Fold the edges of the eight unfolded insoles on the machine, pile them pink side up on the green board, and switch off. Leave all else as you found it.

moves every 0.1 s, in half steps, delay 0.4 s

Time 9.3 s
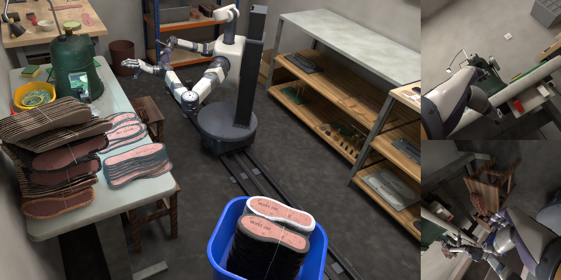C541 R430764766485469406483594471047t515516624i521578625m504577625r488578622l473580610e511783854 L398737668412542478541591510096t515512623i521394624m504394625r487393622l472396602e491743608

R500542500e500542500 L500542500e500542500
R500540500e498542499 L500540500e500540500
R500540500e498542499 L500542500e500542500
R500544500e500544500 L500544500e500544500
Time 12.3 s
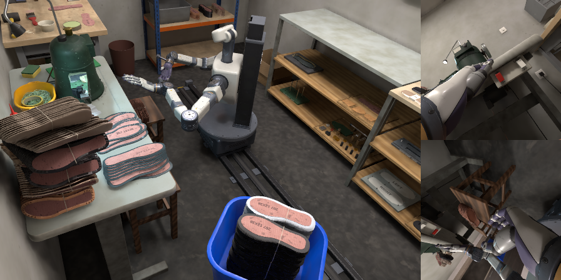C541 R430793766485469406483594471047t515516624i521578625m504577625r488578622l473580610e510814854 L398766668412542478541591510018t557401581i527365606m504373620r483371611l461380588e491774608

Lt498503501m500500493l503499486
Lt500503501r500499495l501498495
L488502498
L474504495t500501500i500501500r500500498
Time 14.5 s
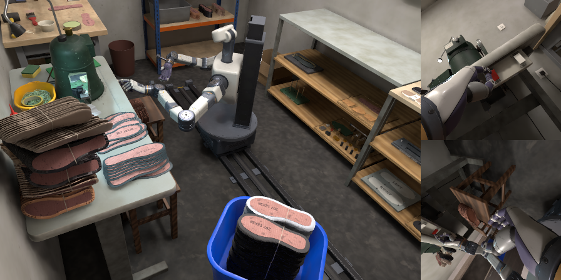C541 R430793766485469406483594471047t515516624i521578625m504577625r488578622l473580610e510814854 L384768665412542478541591510000t533422595i529390622m505460564r490463559l478462555e486777610

L500502500500500500500
L500504500501498498500
Li499498499
Li500499499
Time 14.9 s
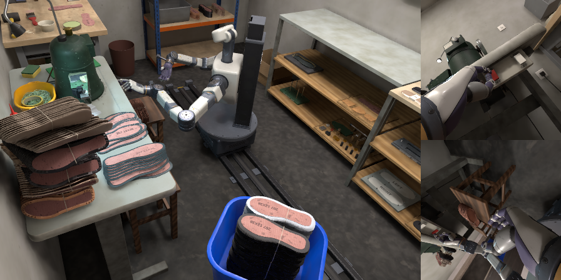C541 R430793766485469406483594471047t515516624i521578625m504577625r488578622l473580610e510814854 L383768664411541479540591509000t533422595i529391622m505460564r490463559l478462555e486777610

L500500500
Li499500500
L502500501
L520500509501500498500
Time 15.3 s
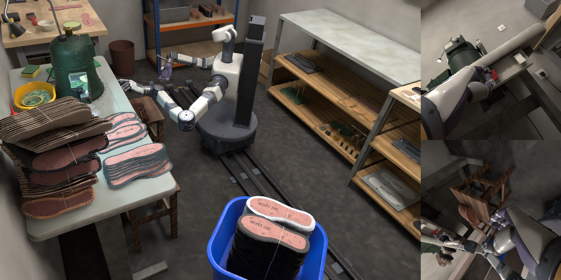C541 R430793766485469406483594471047t515516624i521578625m504577625r488578622l473580610e510814854 L383768664412542478540591510000t533422595i529390621m505460564r490463559l478462555e486777610

L543500521
L570500537
L585502549
L569502539
L535500521
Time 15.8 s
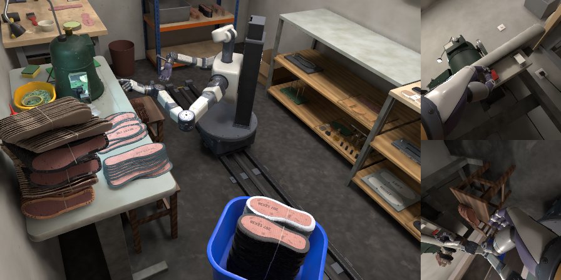C541 R430793766485469406483594471047t515516624i521578625m504577625r488578622l473580610e510814854 L387768666412542478541591510000t533422595i528390621m505460564r490463559l478462555e487777610

hold
hold
hold
hold
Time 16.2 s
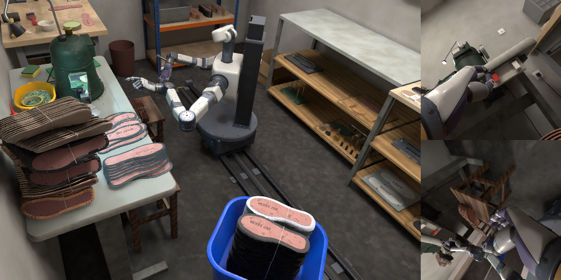C541 R430793766485469406483594471047t515516624i521578625m504577625r488578622l473580610e510814854 L399768673412542478541591510000t533422595i528390621m505460564r490463559l478462555e487777610

Lt501512514i499495498m500500508r500500502
Lt498543530i497488493m500488533r499499521l501503508
Lt490586525i494485490m499453550r498473550l499493536
Lt488595501i494486489m500418535r496426549l494454549
Lt486569485i496491492m500424509r499414523l491414521
Lt492536482m498455493r500439497l493421490
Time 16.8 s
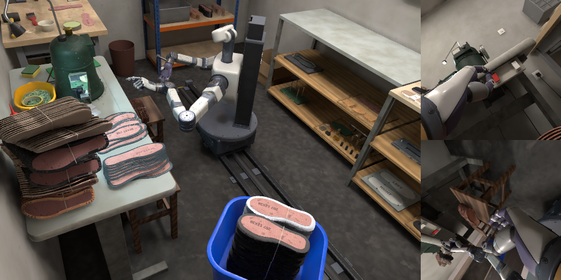C541 R430793766485469406483594471047t515516624i521578625m504577625r488578622l473580610e510814854 L399768673412542478541591510000t533429603i528387620m505460569r490463561l478462555e487777610

Lt495513490m499484493r501476491
Lr500489494
Lt498502498
L500502500t501498501i500508507m500508507r500505505l502506507
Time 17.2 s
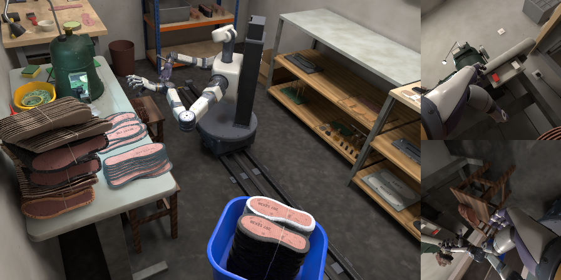C541 R430793766485469406483594471047t515516624i521578625m504577625r488578622l473580610e510814854 L399768673412542478541591510096t521523617i521372609m505386615r487398616l474417606e487777610

L503510503506494489500t498492506i500509508r500507506
L507518505510488476500t499492506i500507506m500507506
L510522508513486469500t499494504r500502502
L512524508511486468500
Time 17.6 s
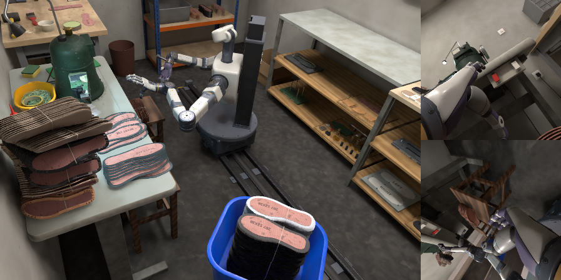C541 R430793766485469406483594471047t515516624i521578625m504577625r488578622l473580610e510814854 L399768673412542478541591510096t516537607i521371607m504370608r488370605l469375584e487777610

L512526508511486468500e464498525
L510526508512484466500e461496527
L510526508514484467500
L510526508514484467500
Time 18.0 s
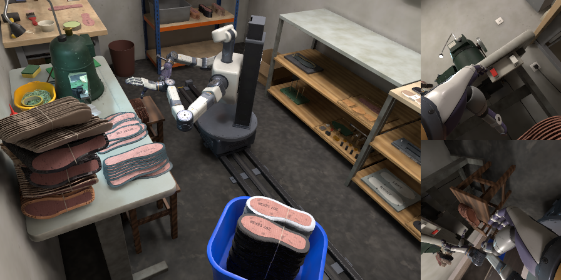C541 R430793766485469406483594471047t515516624i521578625m504577625r488578622l473580610e510814854 L401772674422557476554582520096t515528614i521379615m504378616r488378612l471382591e481778614

L511526506512486466500
L511526506511486468500
L507518505507490479500
hold
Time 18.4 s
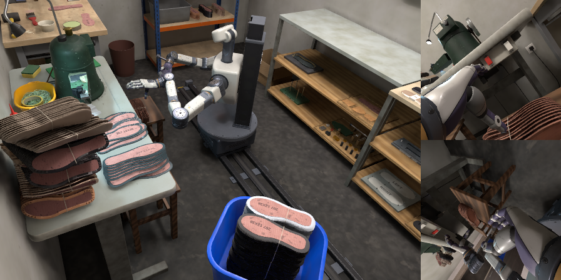C541 R430794766485469406483594471047t515516624i521578625m504577625r488578622l473580610e510814854 L404778675437573474567568531096t515528614i521379615m504378616r488378612l471382591e476778618

L500500500
L500500500500500500500
hold
L494516498502502494500
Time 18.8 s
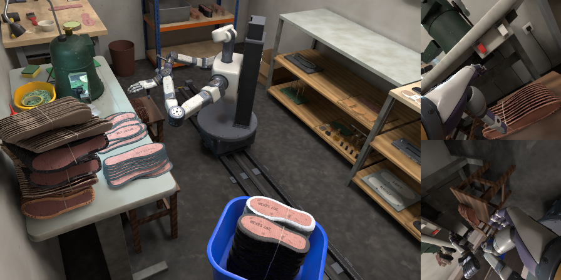C541 R430794766485469406483594471047t515516624i521578625m504577625r488578622l473580610e510814854 L406783677455586476575551542096t515528614i521379615m504378616r488378612l471382591e470779622

L480552491507504486500
L473578486511504481500
L477582488510504482500e520512486
L487568494506504489500e517510489
L494560498
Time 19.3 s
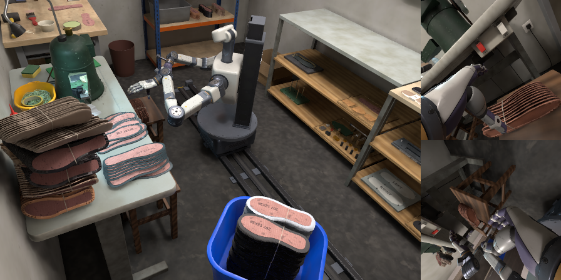C541 R430793766485469406483594471047t515516624i521578625m504577625r488578622l473580610e510814854 L406785676458588477577548542096t515528614i521379615m504378616r488378612l471382591e471780622

L498556499
L500554500
L502544501
L502524501
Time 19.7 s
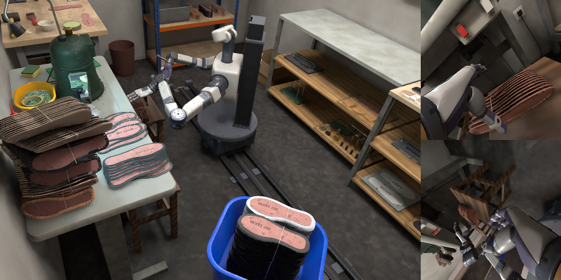C541 R430793766485469406483594471047t515516624i521578625m504577625r488578622l473580610e510814854 L402801675467593483583537542096t515528614i521379615m504378616r488378612l471382591e474783620

L500508500
hold
hold
Lt500502499i500506504m500505504r500506504l500505504
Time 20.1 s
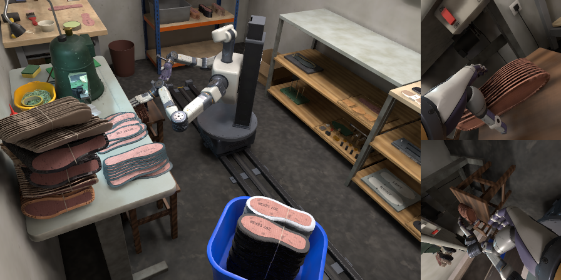C541 R430794766485469406483594471047t515516624i521578625m504577625r488578622l473580610e510814854 L402810675467593483583537542096t515528614i521379615m504378616r488378612l471382591e476786619

hold
Li500506504m500505504r500506504l500504504
Li500505503m500506503r500505503l500504504
Li500505503m500506503r500505503
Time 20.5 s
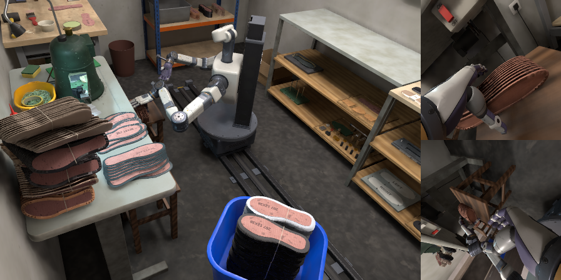C541 R430793766485469406483594471047t515516624i521578625m504577625r488578622l473580610e511814854 L402811675467593483583537542096t515528614i521379615m504379616r488378612l471382591e476786619

Li500505503m500506503r500505503l500505503
Li500505503m500505503r500505503l500507505
Li500505503m500504503r500505502l500507504
Li500506503m500505502r500505501l500504503
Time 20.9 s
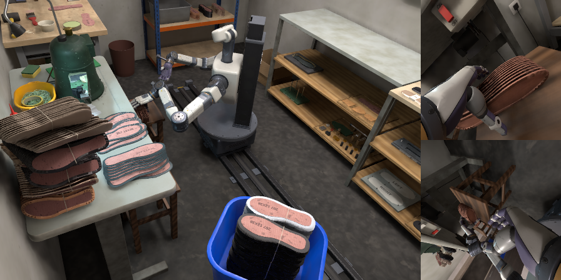C541 R430793766485469406483594471047t515516624i521578625m504577625r488578622l473580610e510814854 L402811675467593483583537542096t515529613i521388620m504387622r488387618l471389598e476786619

Li500505502m500505501r500505501l501502501
Li500504501m500505500r500506501
Li500506501m500505500r500506500l500501501
Li500506500m500505500
